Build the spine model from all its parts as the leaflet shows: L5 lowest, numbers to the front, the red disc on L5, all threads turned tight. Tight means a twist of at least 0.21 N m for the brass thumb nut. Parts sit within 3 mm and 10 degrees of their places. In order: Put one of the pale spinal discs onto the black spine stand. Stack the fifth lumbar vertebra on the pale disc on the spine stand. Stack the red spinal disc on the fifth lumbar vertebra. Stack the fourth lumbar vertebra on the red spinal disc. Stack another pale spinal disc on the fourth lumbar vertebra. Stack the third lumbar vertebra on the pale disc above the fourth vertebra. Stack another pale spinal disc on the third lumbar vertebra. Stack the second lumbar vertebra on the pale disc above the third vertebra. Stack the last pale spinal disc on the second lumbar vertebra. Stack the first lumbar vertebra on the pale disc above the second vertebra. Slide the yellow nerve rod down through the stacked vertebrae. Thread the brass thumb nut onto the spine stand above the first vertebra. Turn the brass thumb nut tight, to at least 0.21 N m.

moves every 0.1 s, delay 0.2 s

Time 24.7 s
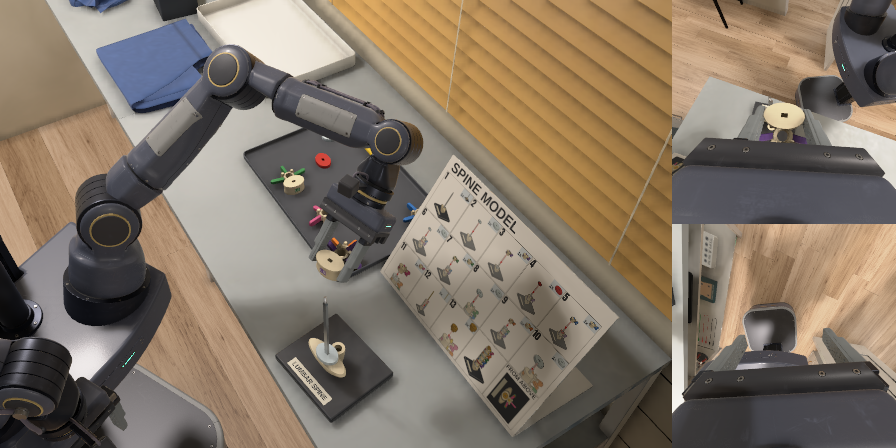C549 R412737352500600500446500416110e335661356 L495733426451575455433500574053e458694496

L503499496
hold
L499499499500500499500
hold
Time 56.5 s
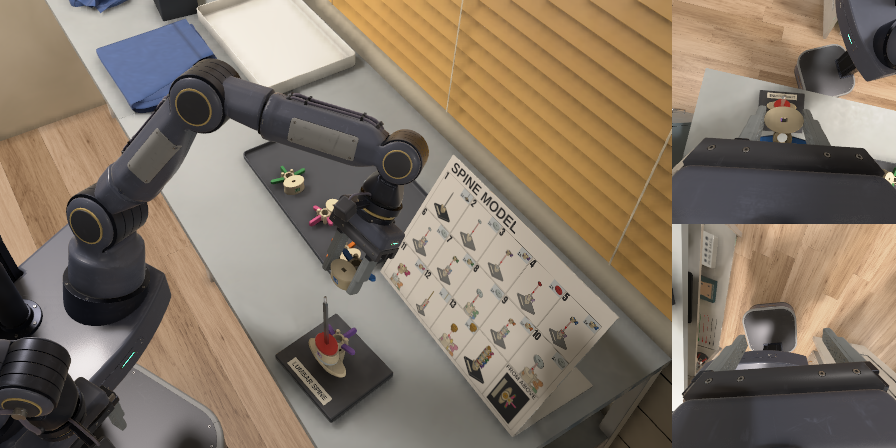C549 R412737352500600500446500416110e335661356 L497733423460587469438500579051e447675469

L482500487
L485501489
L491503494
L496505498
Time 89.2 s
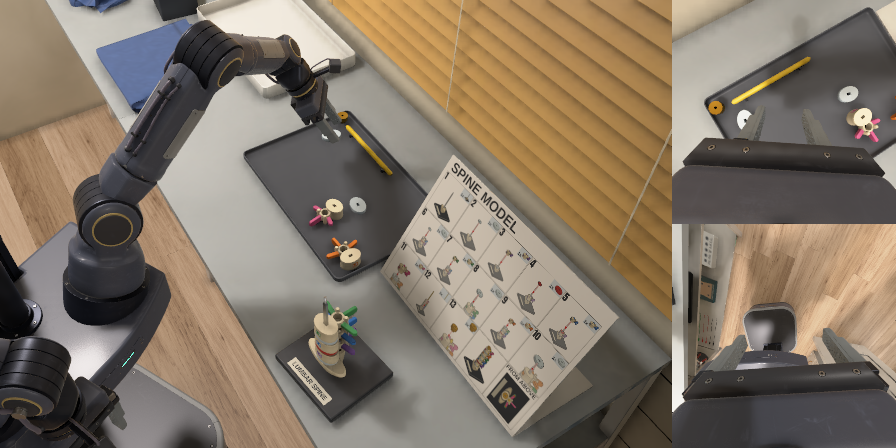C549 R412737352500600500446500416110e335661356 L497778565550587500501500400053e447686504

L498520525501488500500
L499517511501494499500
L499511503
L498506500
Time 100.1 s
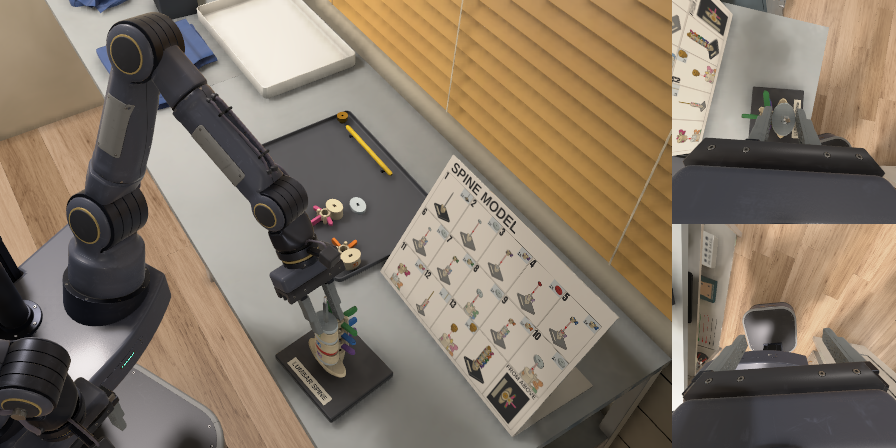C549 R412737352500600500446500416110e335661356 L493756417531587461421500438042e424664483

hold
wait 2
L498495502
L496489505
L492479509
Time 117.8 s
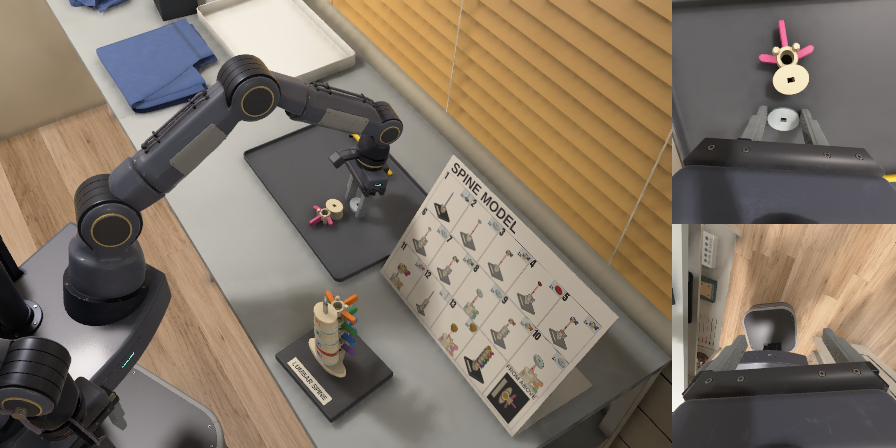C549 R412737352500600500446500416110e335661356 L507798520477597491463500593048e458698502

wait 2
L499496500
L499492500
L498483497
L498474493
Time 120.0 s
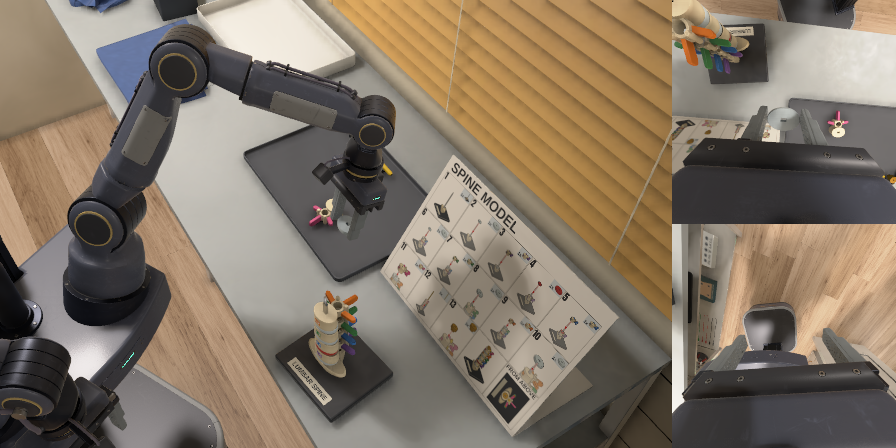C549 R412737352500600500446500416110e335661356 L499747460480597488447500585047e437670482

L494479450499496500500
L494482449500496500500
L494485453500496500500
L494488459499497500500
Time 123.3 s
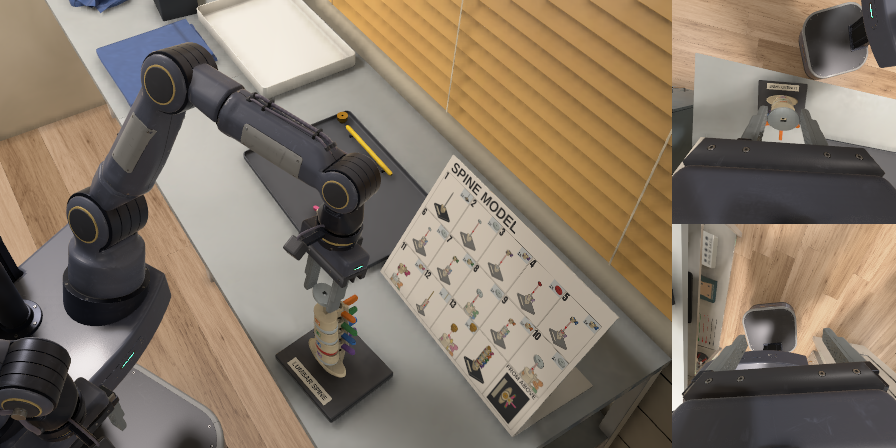C549 R412737352500600500446500416110e335661356 L490737418481597485438500579047e438669472

L499514500
L499514501
L499513501
L499511501
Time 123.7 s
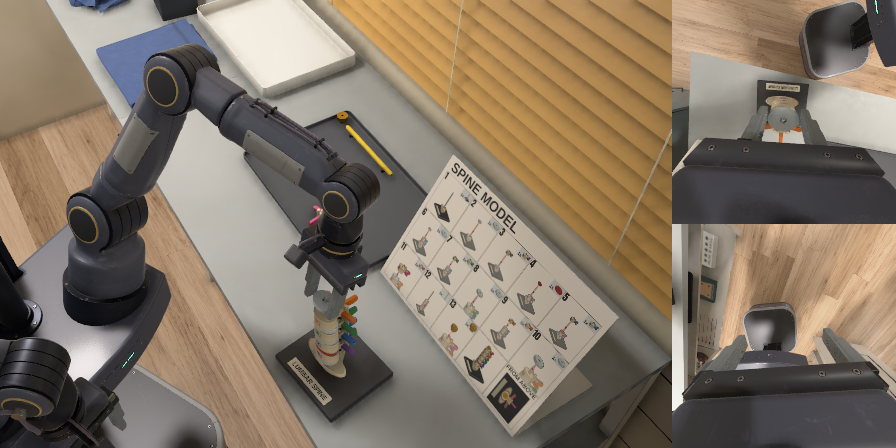C549 R412737352500600500446500416110e335661356 L490743418481597485439500579047e439670471

L498509500500500500516
hold
L499501501
hold
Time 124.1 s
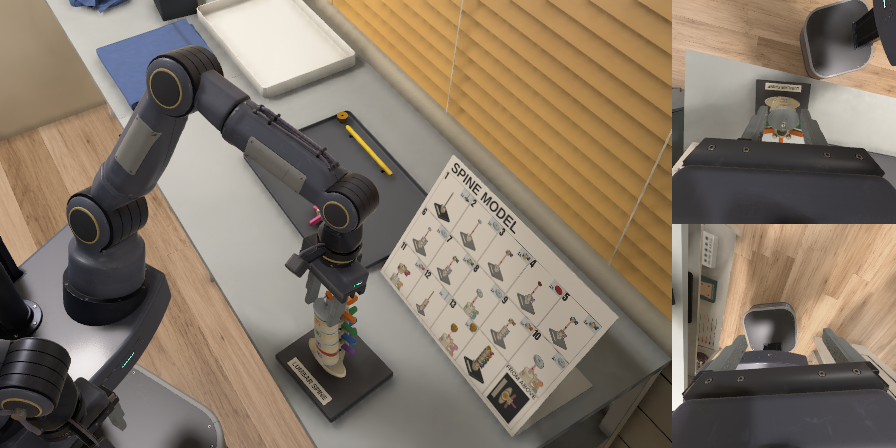C549 R412737352500600500446500416110e335661356 L490748418481597485438500579047e440670471

hold
hold
hold
hold
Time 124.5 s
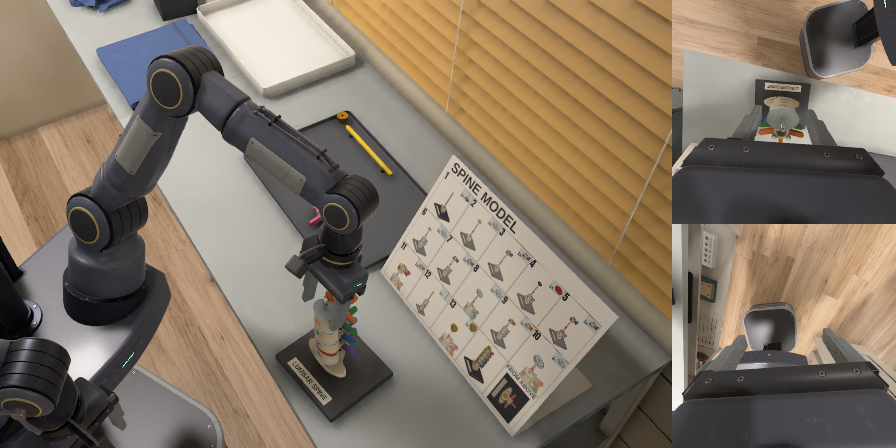C549 R412737352500600500446500416110e335661356 L490748418481597485438500579063e440670471

L500494501
L501488502
L503477503
L505469505500500500497
L506466511
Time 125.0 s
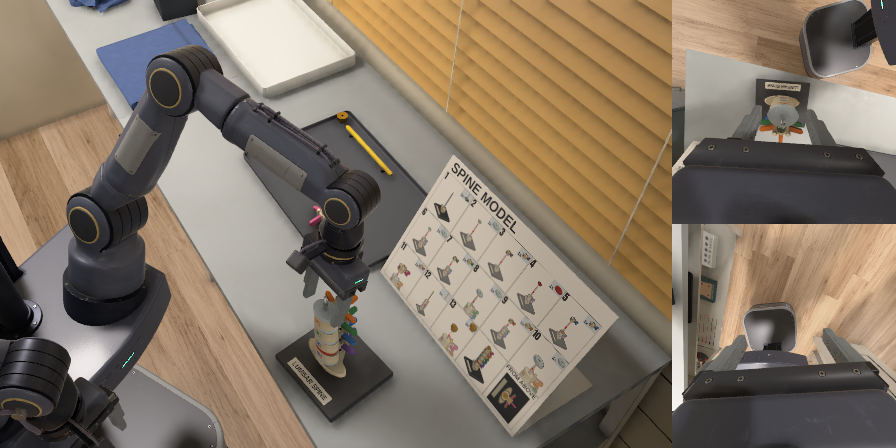C549 R412737352500600500446500416110e335661356 L491743418481597485438500579063e439670471

L505472518499500501500
L503484528
L501497537498500502500
L500507546498500503500
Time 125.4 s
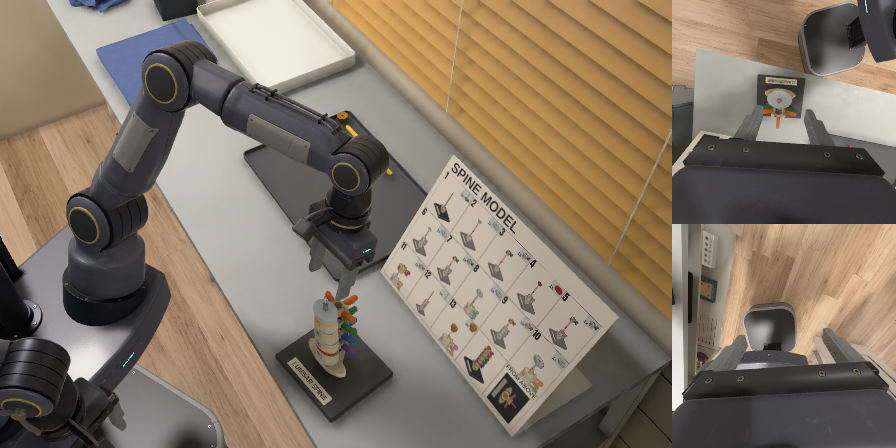C549 R412737352500600500446500416110e335661356 L493732425480597484439500579060e437669474

L499514550497500504500
L499519552497500504500
L499521552498500503500
L499523551498500503500
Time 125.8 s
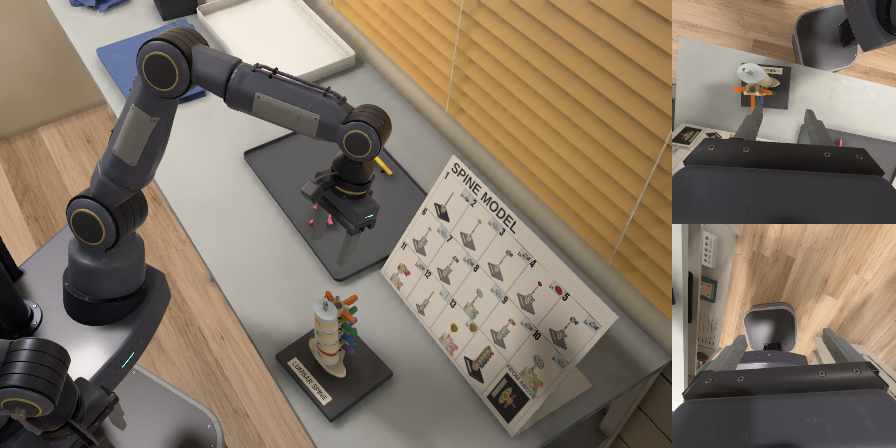C549 R412737352500600500446500416110e335661356 L493737446475595480438500579060e435668482

L499524550498500503500
L499525548498500503500
L499527549498500503500
L499529547498501503500
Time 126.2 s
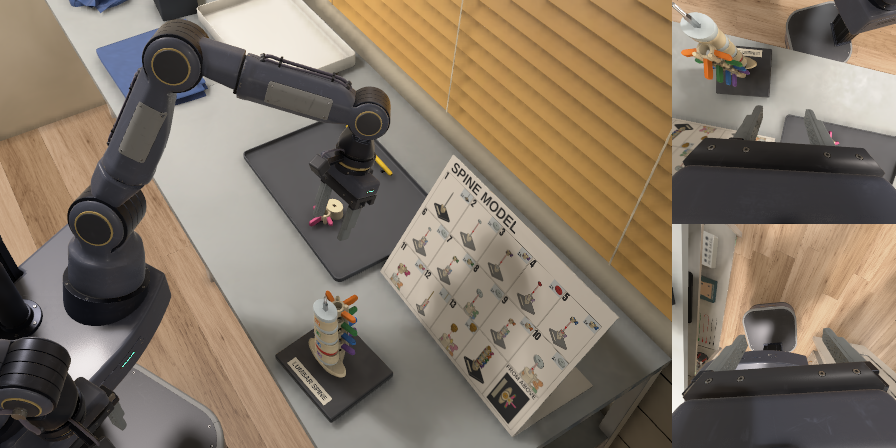C549 R412737352500600500446500416110e335661356 L494746464472593477438500579060e435669486

L499529546498501503500
L499529545498500503500
L499530546498500503500
L499531545498500503500
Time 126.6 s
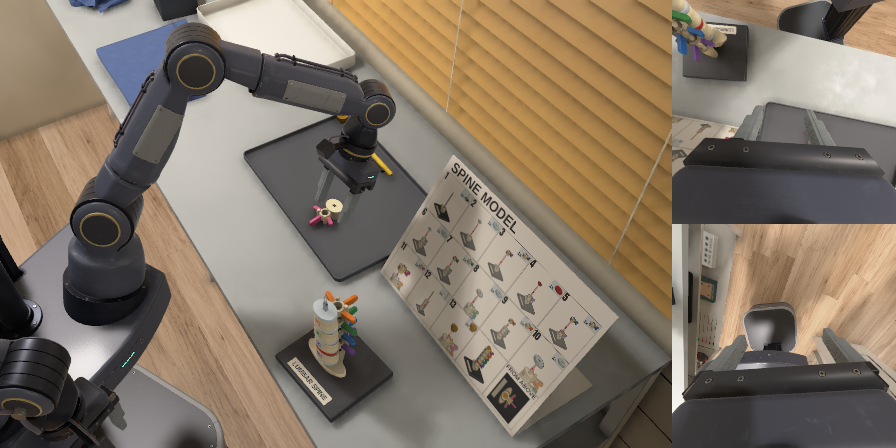C549 R412737352500600500446500416110e335661356 L494759484467591474439500579060e441674490

L499532544498500502500
L499533544498500502500
L499533542498500502500
L498532533499500502500
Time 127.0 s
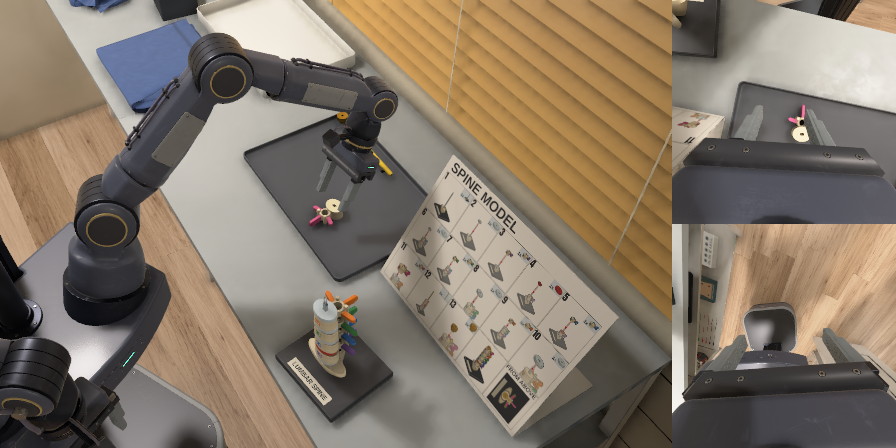C549 R412737352500600500446500416110e335661356 L494772503463588471439500579060e449683496

L498530522500500501500
L499522511
L499513503500500500500
L499507500
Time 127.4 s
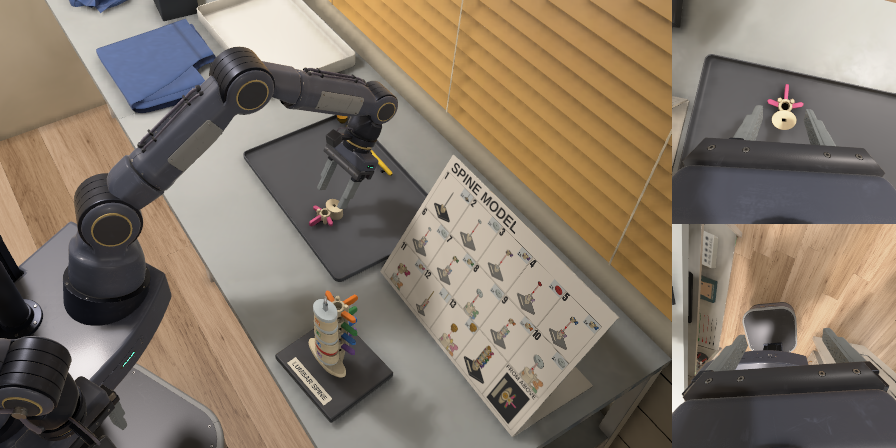C549 R412737352500600500446500416110e335661356 L494786516460587470439500579060e456695502

hold
hold
hold
hold
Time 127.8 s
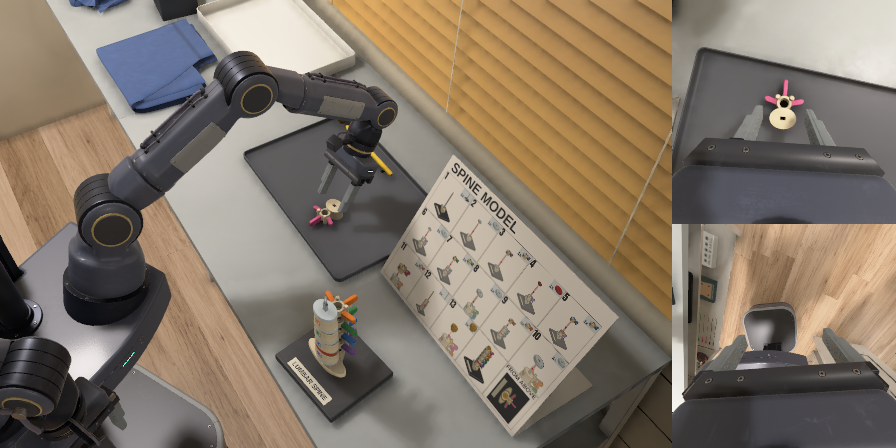C549 R412737352500600500446500416110e335661356 L494788516460587469439500579060e457697503

hold
L499499499
hold
L499499499
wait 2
L499503500500501500500
L498509500500502500500
L498515499
L499517499
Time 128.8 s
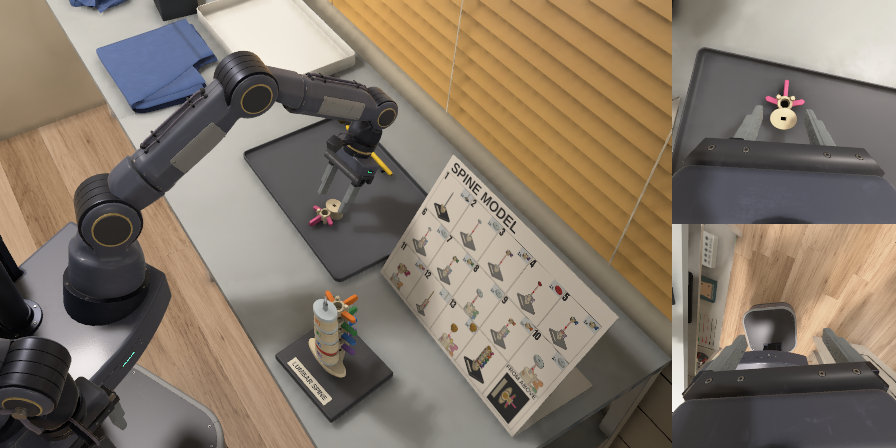C549 R412737352500600500446500416110e335661356 L494789516460587470439500580060e457698503

L499515500
L499510500
L499504500
hold
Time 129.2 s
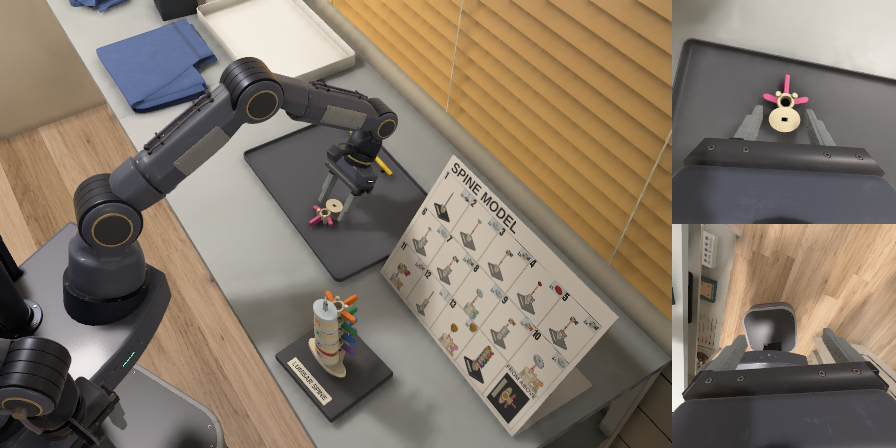C549 R412737352500600500446500416110e335661356 L494796516460586470440500580060e460702504

L499500500
hold
hold
hold
L499499500500500500494
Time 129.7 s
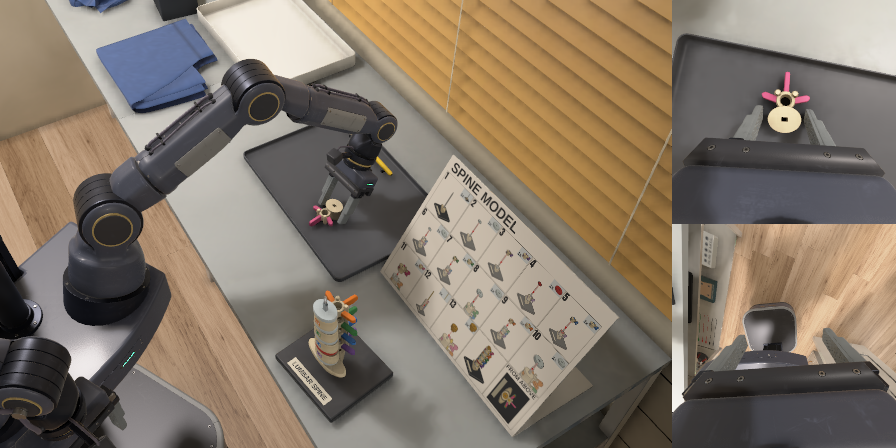C549 R412737352500600500446500416110e335661356 L494797516460587470440500580060e460702504

hold
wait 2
L499499499500500500494
hold
L499499499500500499494
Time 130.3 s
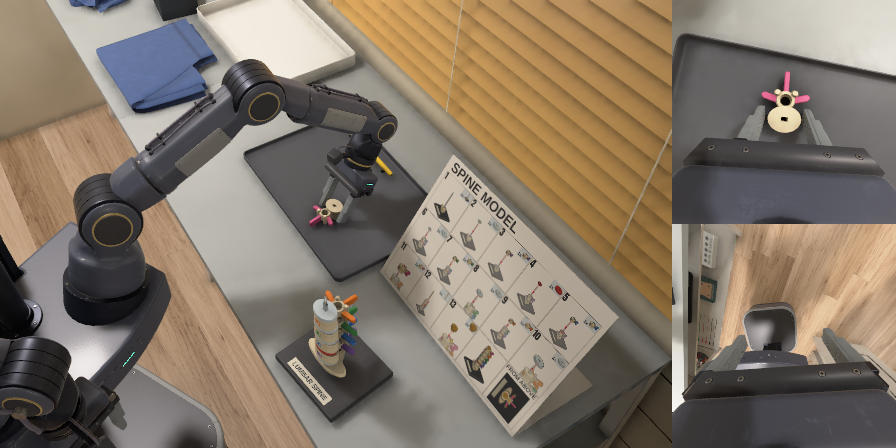C549 R412737352500600500446500416110e335661356 L494797516460586470440500580048e460702504

hold
L499499500500500500494
hold
L498496500
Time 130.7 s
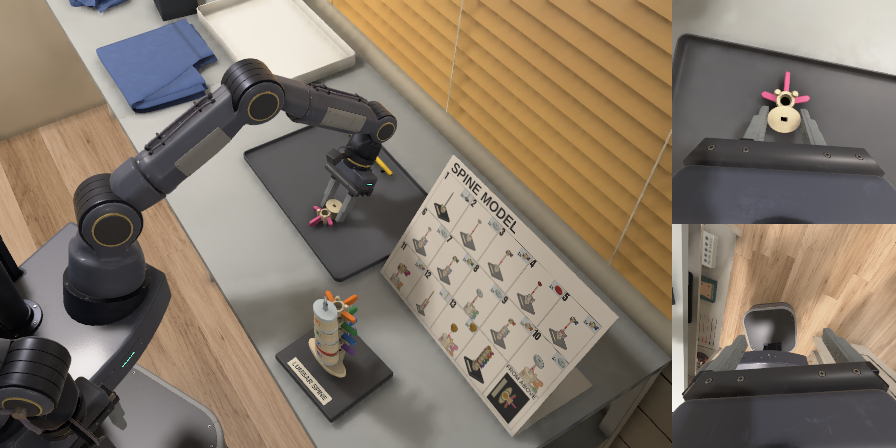C549 R412737352500600500446500416110e335661356 L494798516460587470440500580043e460702504

L498490500
L499481497500503500500
L499471494500506500500
L498465486500514500500
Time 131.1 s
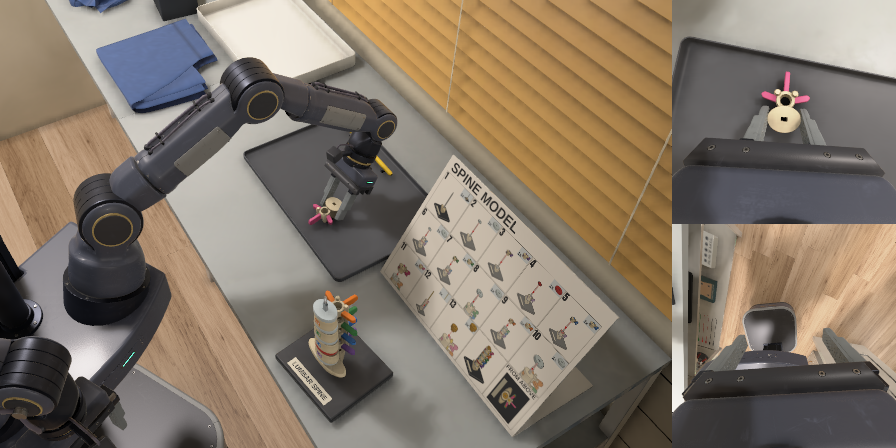C549 R412737352500600500446500416110e335661356 L494794515459587471442500581043e459700503

L497464477500524500500e491477484
L497466469500532500500
L498466465500537500500
L499466464500539500500
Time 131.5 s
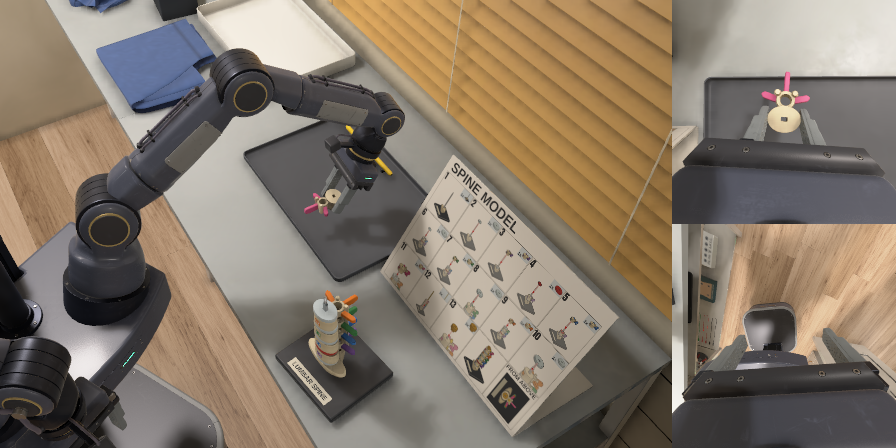C549 R412737352500600500446500416110e335661356 L493782508454587482463500593043e456693499

L499468465500538500500
L499468464500538501500
L500470464501538501500
L501470463500539500500
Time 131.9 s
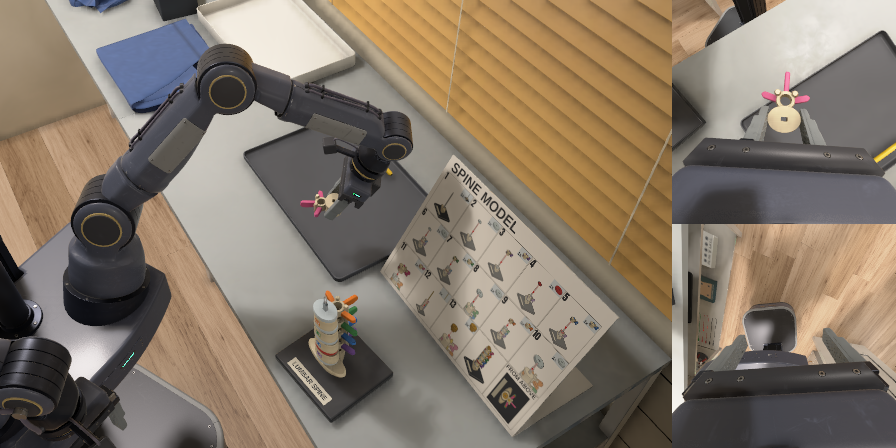C549 R412737352500600500446500416110e335661356 L493766492452587512525500597043e451681487

L502471463500539500500
L502473463500538500500
L503474462500538500500
L503475463500537500500
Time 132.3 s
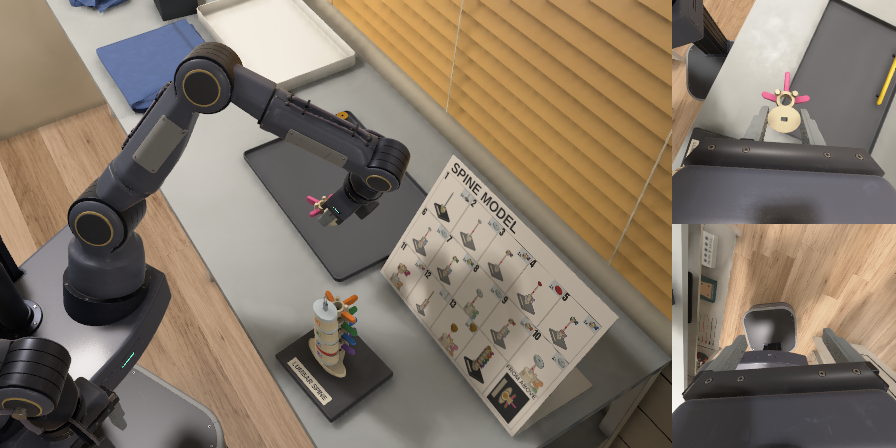C549 R412737352500600500446500416110e335661356 L494756478464587535569500572043e447676481

L503476462500538500500
L503478461500538500500
L504479460500538500500
L504481460500538500500
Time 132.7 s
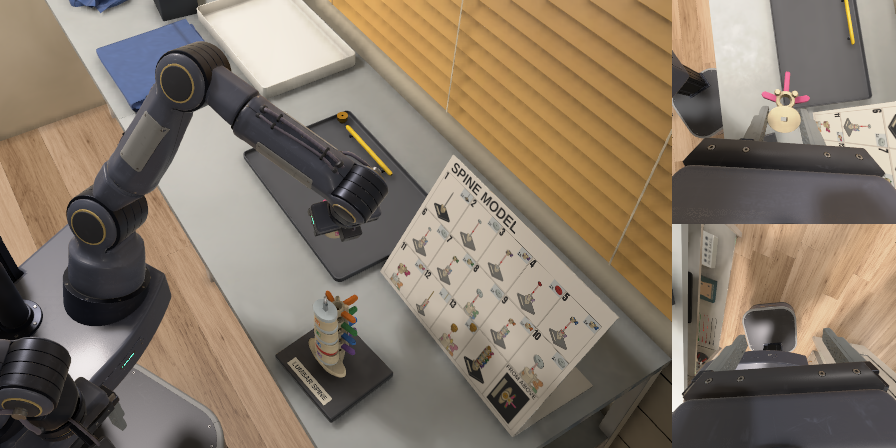C549 R412737352500600500446500416110e335661356 L496745460491587549598500517043e441671475

L504482459500538500500
L504484459500537500500
L504486459500538500500
L503488460499536500500
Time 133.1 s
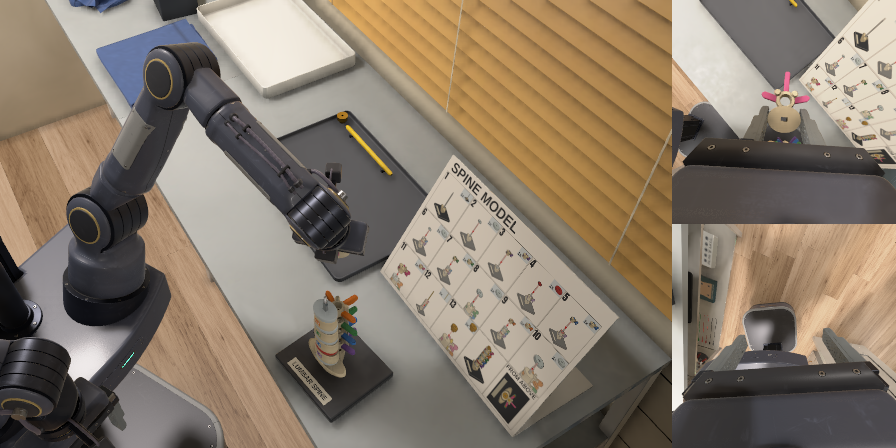C549 R411737352500600500446500416110e335661356 L498738445515586548595500470043e438669473

L502491466499531500500
L502493474500523499500
L501496484500515499500e502501502
L500498492499507500500
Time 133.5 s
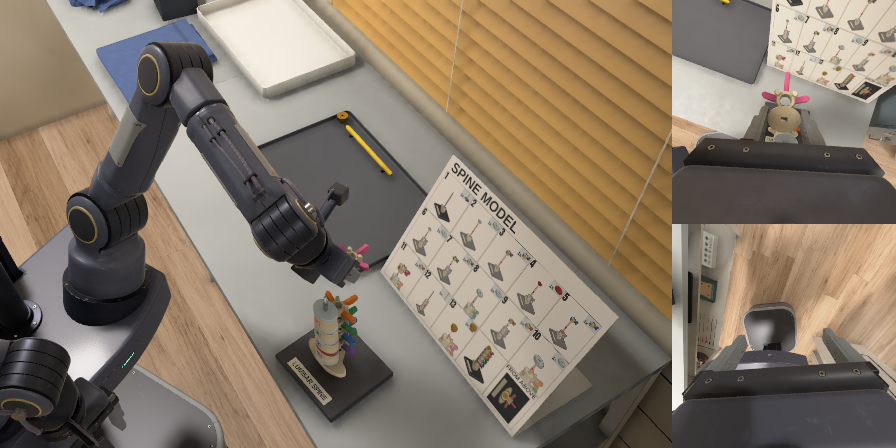C549 R411737352500600500446500416110e335661356 L499733427537586534567500426043e436668472

L499499497499503500500
L499499499500501500500
hold
hold
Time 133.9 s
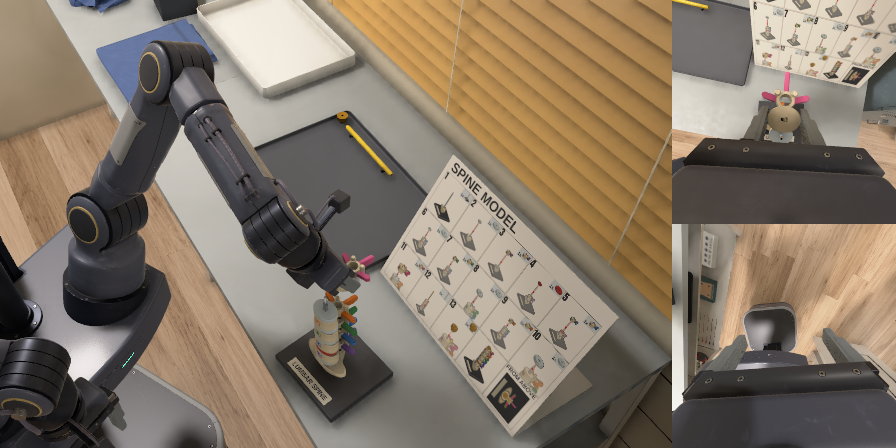C549 R412737352500600500446500416110e335661356 L499733425540586531561500421043e436668473

L499499501500500500500
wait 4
L499500501
L499500502
hold
hold
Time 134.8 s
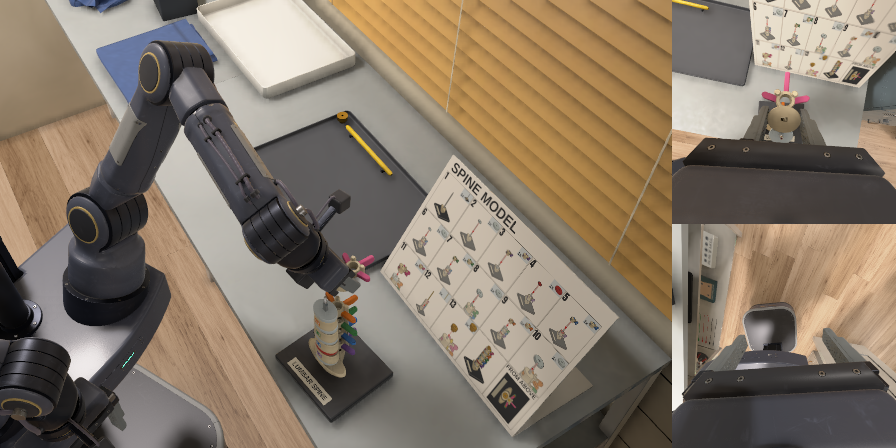C549 R411737352500600500446500416110e335661356 L500733425540586531561500421043e436668473

L499499500
L498499500
L495499497
L491499494500499500500
L487499491
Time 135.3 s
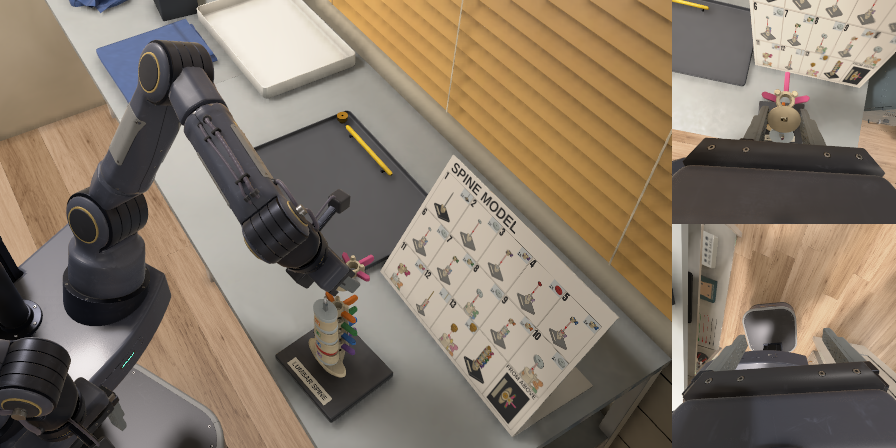C549 R412737352500600500446500416110e335661356 L499733425540586531561500421043e436668473

L485500489500498500500
L488502491
L492504494
L496505498
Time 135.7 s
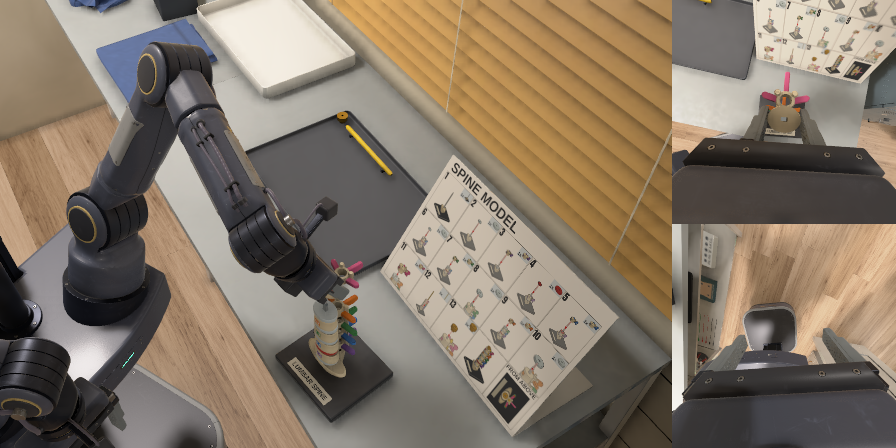C549 R411737352500600500446500416110e335661356 L494733421539586532563500422043e436668471

L498505500
L499506501
L500507501
L500509501
